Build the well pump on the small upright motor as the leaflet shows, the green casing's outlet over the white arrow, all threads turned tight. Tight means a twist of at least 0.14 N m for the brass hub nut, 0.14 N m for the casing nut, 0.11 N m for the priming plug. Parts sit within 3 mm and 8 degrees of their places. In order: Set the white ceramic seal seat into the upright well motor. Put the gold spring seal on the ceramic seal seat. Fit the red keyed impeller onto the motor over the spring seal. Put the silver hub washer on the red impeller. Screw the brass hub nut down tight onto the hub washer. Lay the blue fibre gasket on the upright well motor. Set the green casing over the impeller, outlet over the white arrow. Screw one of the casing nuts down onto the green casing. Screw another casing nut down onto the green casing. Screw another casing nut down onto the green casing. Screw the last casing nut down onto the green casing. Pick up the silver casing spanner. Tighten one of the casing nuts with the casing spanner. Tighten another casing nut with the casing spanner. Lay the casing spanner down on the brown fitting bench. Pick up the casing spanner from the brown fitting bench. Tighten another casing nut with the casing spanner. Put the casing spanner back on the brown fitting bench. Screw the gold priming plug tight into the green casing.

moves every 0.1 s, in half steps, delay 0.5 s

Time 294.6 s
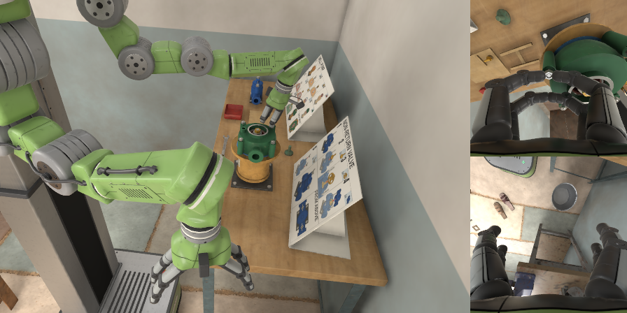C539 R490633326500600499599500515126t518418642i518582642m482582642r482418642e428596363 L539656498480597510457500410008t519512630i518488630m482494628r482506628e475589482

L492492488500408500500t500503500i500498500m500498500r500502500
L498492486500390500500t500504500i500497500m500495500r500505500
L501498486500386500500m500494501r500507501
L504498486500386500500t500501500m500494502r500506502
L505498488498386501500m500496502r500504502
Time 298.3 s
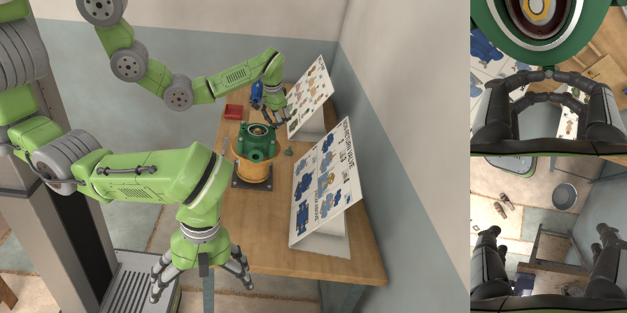C539 R490633326500600499599500515126t518418642i518582642m482582642r482418642e428596363 L547656497524597508469500595008t518512630i518488630m482494628r482507628e460619482

L486502491500616500500i500510495
L485502492499616498500t500493496i500510496m500504498r500496498
L485502495497618500500i499509496
L482502497498618501500
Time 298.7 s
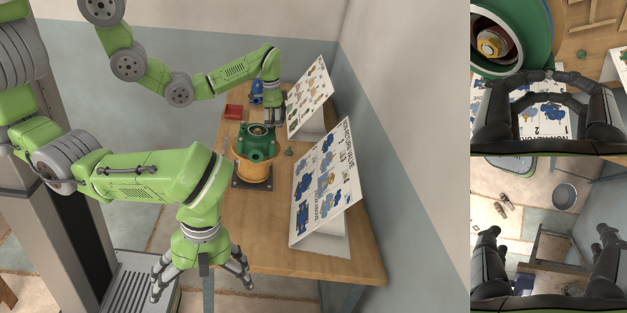C539 R490633326500600499599500515126t518418642i518582642m482582642r482418642e428596363 L547656494521597487553500585008t518512631i518488630m482494628r482507628e462616486

L483502502500618500500
L484502503500616500500m500503498r500497498
L484502506500616500500
L487502509498616501500
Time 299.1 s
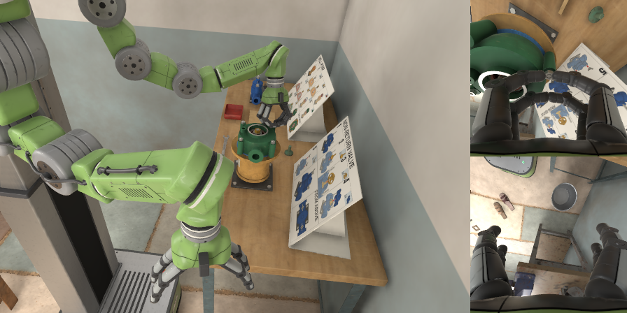C539 R490633326500600499599500515126t518418642i518582642m482582642r482418642e428596363 L544656492504597475599500514008t518512630i518488630m482494628r482507628e469608488

L489502512498616501500
L492502512500618500500
L495502512500618500500
L498502513500610500500
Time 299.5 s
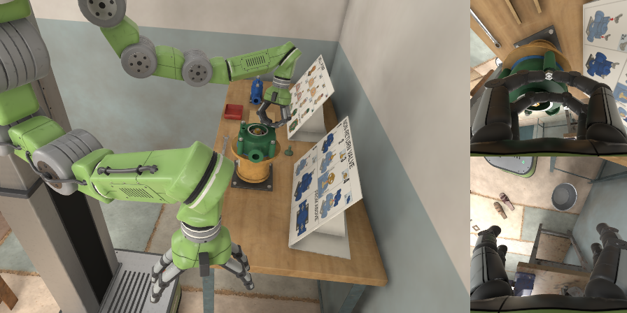C539 R490633326500600499599500515126t518418642i518582642m482582642r482418642e428596363 L540656493483597482574500433008t518512630i518488630m482494628r482507628e476597487

L497502508500568500500
hold
L496502501500504503500
Lt500494496i499508496
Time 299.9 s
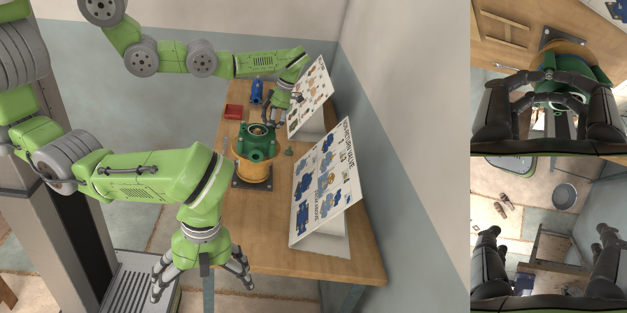C539 R490633326500600499599500515126t518418642i518582642m482582642r482418642e428596363 L539656496475597501496500400008t518512630i518488630m482494628r482507628e478590483

Li499508496
Lt500495497i499506498m500502499r500498499
L494500500t500498499i500502499m500501499r500499499
L494498500500492500500t500501500i500500501m500499500r500501500
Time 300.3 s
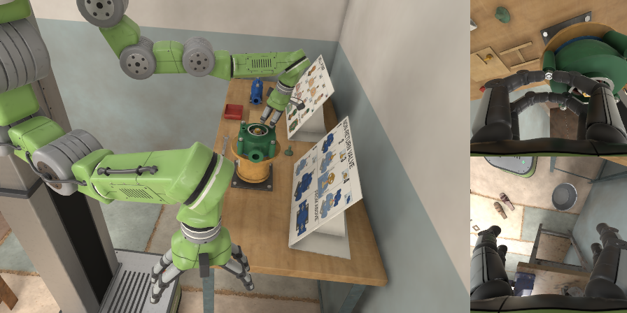C539 R490633326500600499599500515126t518418642i518582642m482582642r482418642e428596363 L539656498478597511457500410008t518512631i518488630m482494628r482507628e477589482

L493496495500452500500t500502500i500499500m500499500r500501500
L492492488500410500500t500503500i500498500m500498500r500502500
L497492487500390500500t500503500i500497500m500497500r500503500
L501496486499386498500t500503500i500497500m500493501r500506501
L502498487499384498500i500499500m500493502r500506502
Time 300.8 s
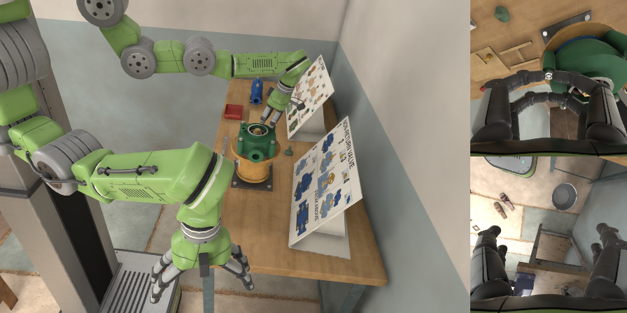C539 R491633326500600499599500515126t518418642i518582642m482582642r482418642e428596363 L539656498477597511457500410008t519512630i518487630m482494628r482507628e477589482

L505498488498384501500
L508498491498386501500
L509498492500386500500m500498501r500502501
L509500495500386500500t500499500
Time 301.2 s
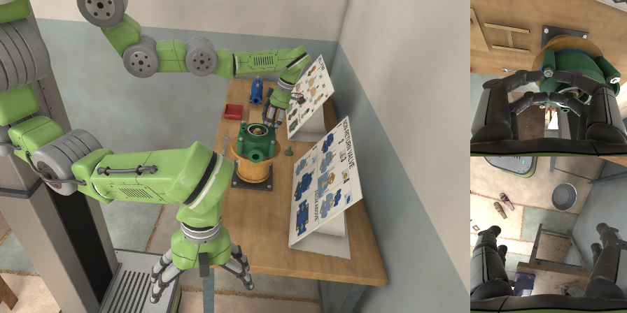C539 R490633326500600499599500515126t518418642i518582642m482582642r482418642e428596363 L539655495475597495523500403014t519515630i518485630m482491628r482510628e478592486

L511500498499384498500
L513498502499384498500
L512498505497384500500
L511498506497386500500
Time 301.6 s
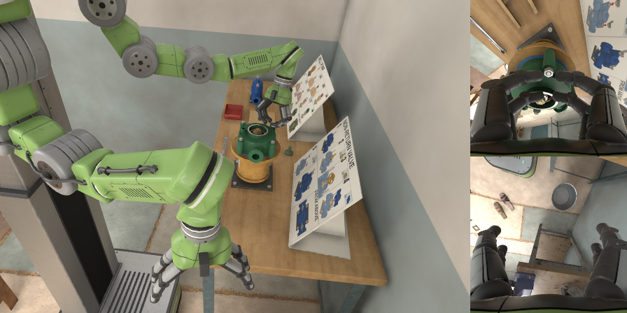C539 R490633326500600499599500515126t518418642i518582642m482582642r482418642e428596363 L541655492488597477589500455016t519517630i518484630m482485630r482515630e472602489

L508500509499386498500
L505498512500384500500
L503498513500384500500
L501500513499384498500
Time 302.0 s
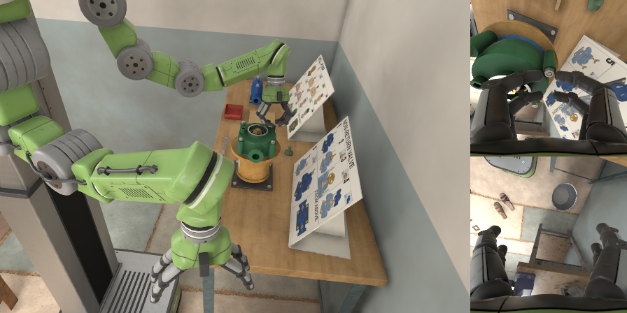C539 R490633326500600499599500515126t518418642i518582642m482582642r482418642e428596363 L545655492511596476592500540015t519516630i518484630m482484630r482516630e464613488

L498498515500384497500
L493498514500386500500
L492498512500386500500
L489500509500384500500
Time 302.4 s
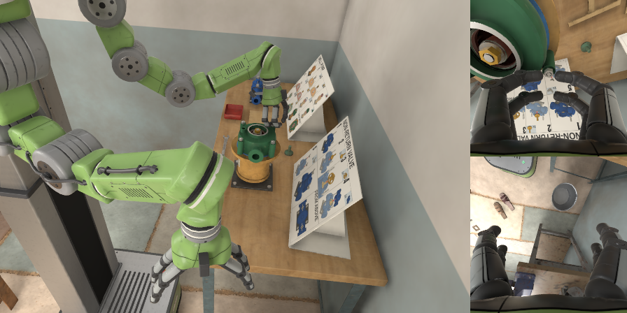C539 R490633326500600499599500515126t518418642i518582642m482582642r482418642e428596363 L547655495526596492529500596015t519516630i518484630m482484630r482516630e459619484

L487502509500384500500t500497500i500502500m500503500r500498500
L484504506500386500500t500495500i500504500m500505500r500495500
L484506503503394500500i500504500m500505500
L490504501503434500500t500496500i500504500m500504500r500495500
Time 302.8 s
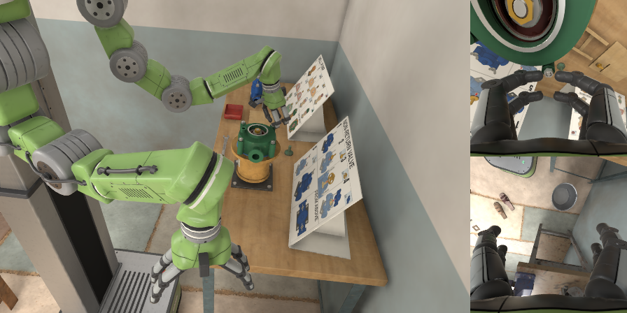C539 R490633326500600499599500515126t518418642i518582642m482582642r482418642e428596363 L547655498523596515445500584015t519516630i518484630m482484630r482516630e460620480

L496502501500486500500t500497498i500506497m500506497r500495497
L503502500498546501500t500491493i500514492m500513491r500487491
L508502501498592501500t500487490i500520487m500518487r500483487
L510502496500614500500t500488491i500518489m500512492r500488492
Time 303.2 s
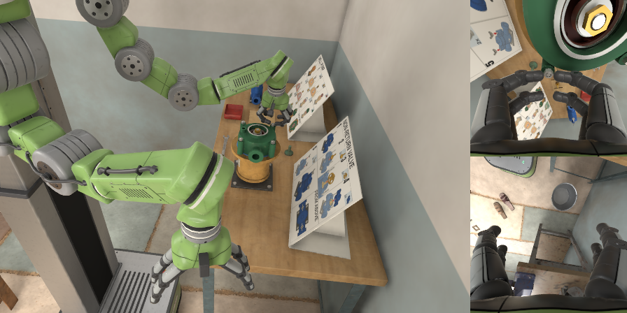C539 R490633326500600499599500515126t518418642i518582642m482582642r482418642e428596363 L544656500504596528401500512009t519512630i518487630m482487631r482513630e468615478

L510502494500618500500t500487492i500518490m500511494r500489494
L508502491500618500500t500488493i500517491m500510495r500490495
L506502489499618498500t500489494i500515493m500508496r500492497
L504502486499618498500t500491494i500514493m500507496r500493497
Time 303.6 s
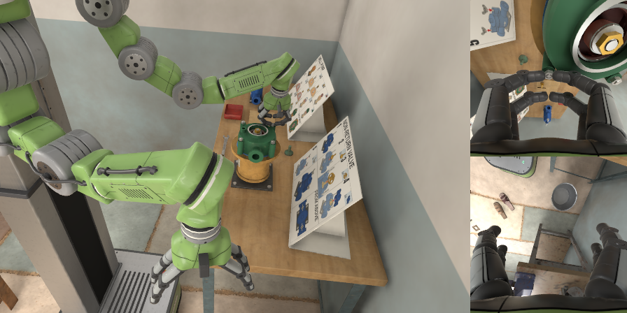C539 R490633326500600499599500515126t518418642i518582642m482582642r482418642e428596363 L544656500504596528401500517008t519512631i518488630m482494627r482506627e466617478

L501502486500618497500t500492495i500512495m500505498r500495498
L498502486500618497500t500493495i500510495m500504498r500497498
L495502486500618500500t500494496i500509496m500503498r500498499
L491502487500618500500i500508497m500502499r500498499
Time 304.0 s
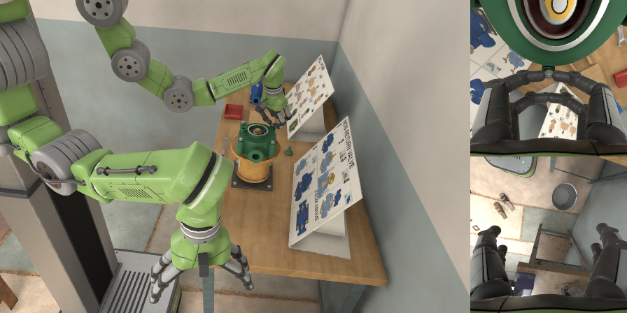C539 R490633326500600499599500515126t518418642i518582642m482582642r482418642e428596363 L547656498524596515449499586008t519512631i518488630m482495627r482506627e459620481

L489502488499618498500i500507498r500498500
L486502491499618498500i500507497r500498499
L483502493499618498500
L483502496499618498500
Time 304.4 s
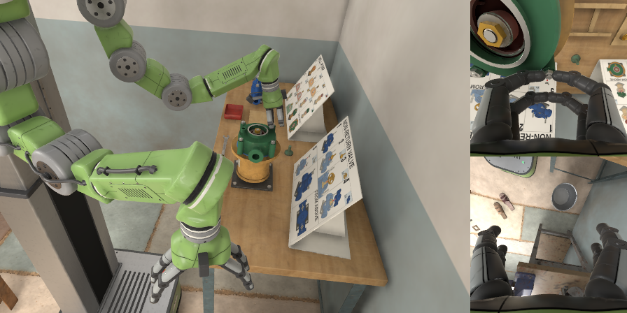C539 R490633326500600499599500515126t518418642i518582642m482582642r482418642e428596363 L547656494526596491533500594008t519512631i518488630m482494628r482506628e460618485

L483502499499618498500
L483502502500618500500i500508497m500503498
L484502503500616500500r500497498
L485502508500616500500t500493496
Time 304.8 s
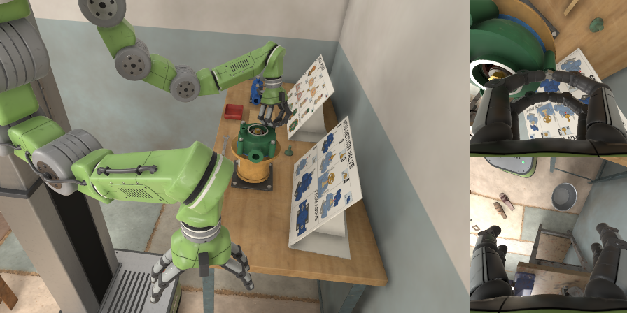C539 R490633326500600499599500515126t518418642i518582642m482582642r482418642e428596363 L545656492509596474594500535008t519512631i518488630m482494628r482507628e467611489

L487502509500616500500
L489502512498616501500i500509496
L492502512498616501500
L496502514500618500500
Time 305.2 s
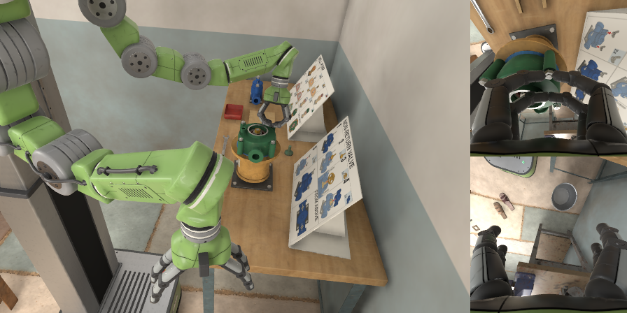C539 R490633326500600499599500515126t518418642i518582642m482582642r482418642e428596363 L541656492486596476587500450008t519512631i518488630m482494628r482507628e476599489

L498502513500610500500
L498502507500568500500
L497502503500524500500
hold
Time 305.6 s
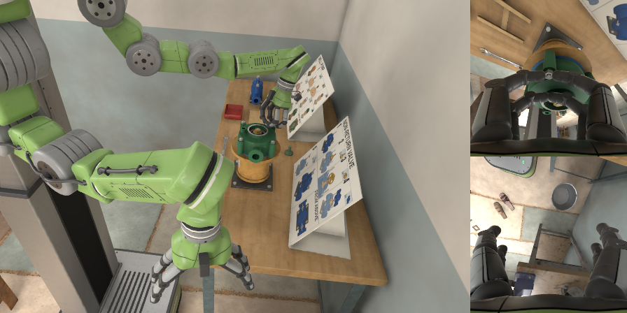C539 R490633326500600499599500515126t518418642i518582642m482582642r482418642e428596363 L539656495472596495518500402008t519512631i518488630m482494628r482506628e480590485

hold
Lt500495497i500507498m500502499r500498499
L494498500498492501500t500498499i500502499m500501499r500499499
L495494494498452501500t500501500i500499500m500499500r500501500
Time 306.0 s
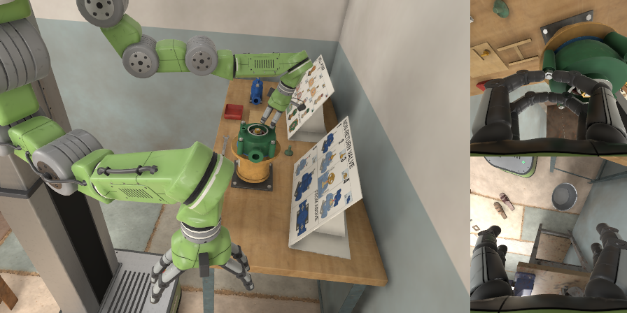C539 R490633326500600499599500515126t518418642i518582642m482582642r482418642e428596363 L539656498475596512457501410008t519512631i518487630m482494628r482506628e478588482

L492492488500408500500t500502500m500499500r500501500
L497494487500388500500t500503500i500498500m500498500r500502500
L499496487500384500500t500504500i500496500m500493501r500506501
L502498487499386498500i500497500m500493501r500507501
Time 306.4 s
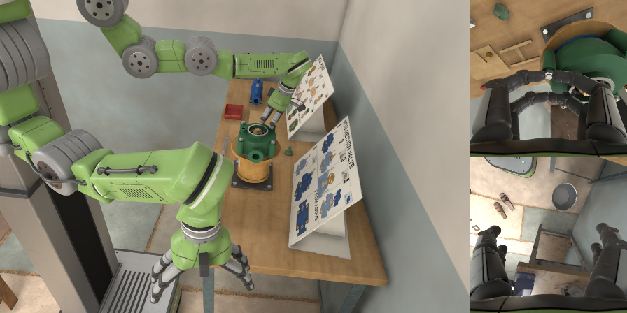C539 R490633326500600499599500515126t518418642i518582642m482582642r482418642e428596363 L539656498474596512458500409008t519512631i518487630m482494628r482507628e478588482

L505500488499386498500i500499500m500494502r500506502
L508498491500386500500m500496501
L509498492498384501500m500498501
L512498495497384500500r500501501
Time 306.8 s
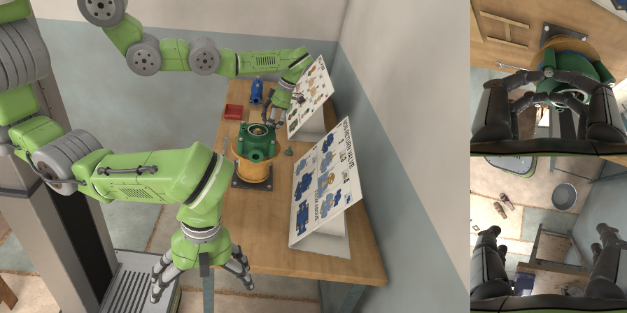C539 R490633326500600499599500515126t518418642i518582642m482582642r482418642e428596363 L539655494473596491534500406013t519515630i518485630m482491628r482509628e480591486

L511498498499386498500
L511498501500386500500
L511498504498386501500t499499500
L509498508499384498500
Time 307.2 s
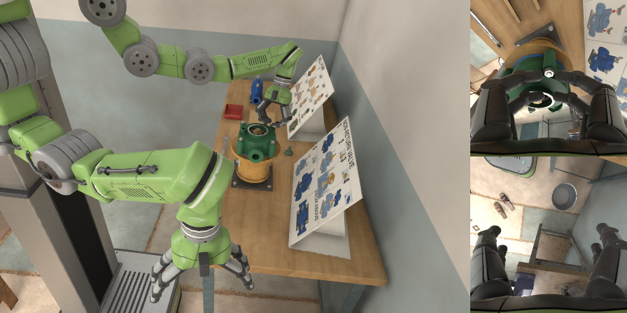C539 R490633326500600499599500515126t518418642i518582642m482582642r482418642e428596363 L542655492490596473594500465016t519517630i518484630m482485630r482515630e473603489

L508500509499384498500
L505500512499384498500
L503498513499384498500
L501498513500384500500
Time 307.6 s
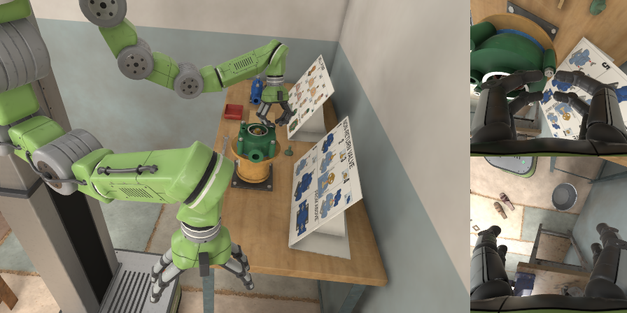C539 R490633326500600499599500515126t518418642i518582642m482582642r482418642e428596363 L545655492514596475587500549016t519516630i518484630m482484630r482516631e464614488

L499498514500384500500
L495500512500384500500
L492498512502384499500
L488500511502384499500
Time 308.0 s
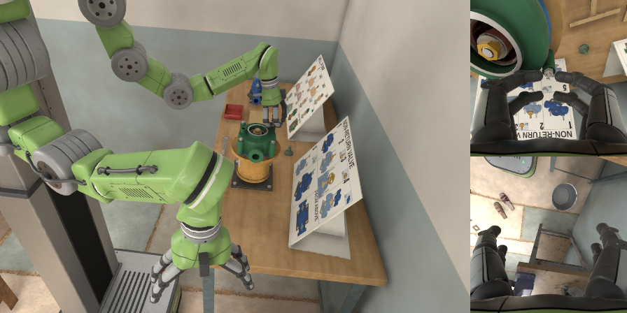C539 R490633326500600499599500515126t518418642i518582642m482582642r482418642e428596363 L547655495530595494519500598015t518516630i518484630m482484630r482516631e457621484

L485502508500386500500t500497500i500502500m500502500r500497500
L486504505500386500500t500495500i500504500m500505500r500495500
L484506503500394500500i500504500r500495500
L490502504502434499500t500496500i500505500m500504500r500496500
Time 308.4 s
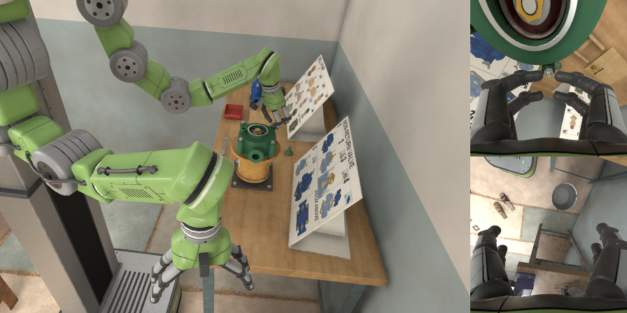C539 R490633326500600499599500515126t518418642i518582642m482582642r482418642e428596363 L547655499523595519436500577015t518516630i518484630m482484630r482516631e459621479

L496502501500484500500t500498498i500505498m500504498r500496497
L503502500500546500500m500503497r500496497
L508502501500594500500t501495497i500507497m500505497r500494497
L510502496500612500500i500508497m500505498
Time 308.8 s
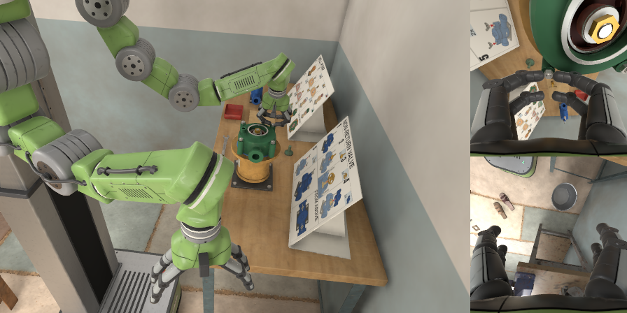C539 R490633326500600499599500515126t518418642i518582642m482582642r482418642e428596363 L543656500501595531400500503009t518512631i518487630m482488630r482512631e468616477

L510502494500616500500t500494497i500508496r500496498
L508502491500620500500t500493496i500510495m500504498r500496498
L505502488500620500500m500505498r500495498
L504502486502618499500i500511494m500505497r500494497
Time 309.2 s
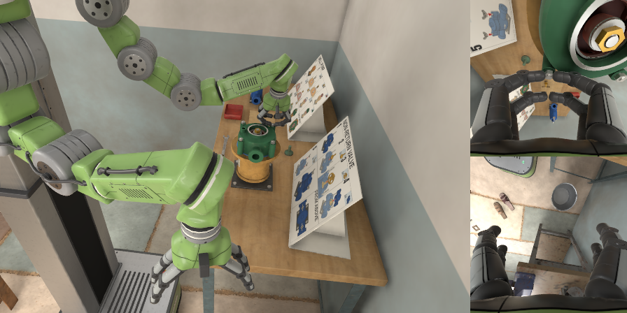C539 R490633326500600499599500515126t518418642i518582642m482582642r482418642e428596363 L544656500509595530404500527009t518513630i518487630m482492628r482507628e465618478

L501502486500618497500t500492495i500512493m500506496
L495502486499618498500i500512494r500494496
L494502487500618500500i500511494m500505497r500495497
L491502487500618500500t500493496i500510495
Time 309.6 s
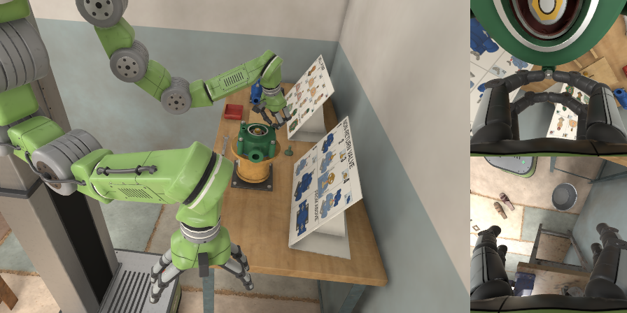C539 R490633326500600499599500515126t518418642i518582642m482582642r482418642e428596363 L547656498527595512459500591009t519512631i518487630m482493628r482506628e458622480

L489502488499618498500r500496497
L485504492499618498500m500504498r500496498
L483504493499620498500t500494496i500509495m500503498r500497498
L483504496499618498500t500494497
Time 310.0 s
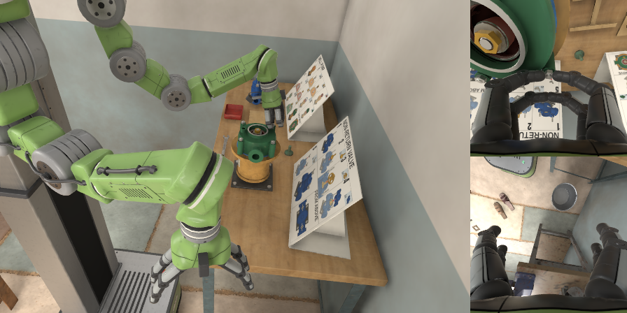C539 R490633326500600499599500515126t518418642i518582642m482582642r482418642e428596363 L547656494527595487543500590009t519512631i518487630m482493628r482506628e459620485

L483502499499618498500i501509496
L484502503499618498500
L484502506499618498500t500493496i501510495m500505497r500495497
L487502509500618500500i501511495
